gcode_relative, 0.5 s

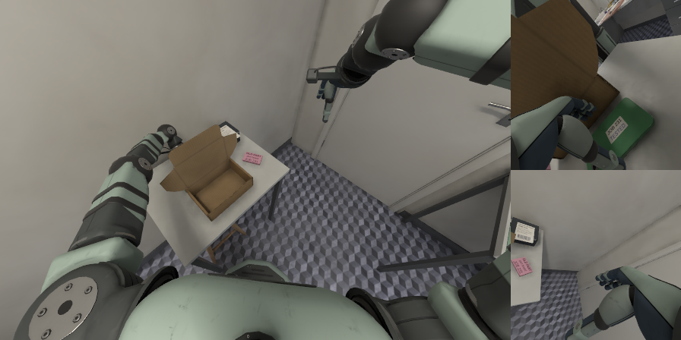R 532 -131 406, 0 0 -100, 100 0 0, 81, tips 13 -10 103, 18 89 104, 3 90 105, -11 90 102. L 501 326 41, -6 -6 -100, 63 77 -9, 81, tips 12 8 104, 18 -87 105, 3 -87 105, -11 -88 102. Base. Head 6 56. Camera 126 8 685, 55 5 -83, 10 -100 0

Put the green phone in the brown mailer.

T2 G91 G1 X-0.7 Y-1.9 Z-19.4 A1.5 B-1.4 C0.1 S80.6
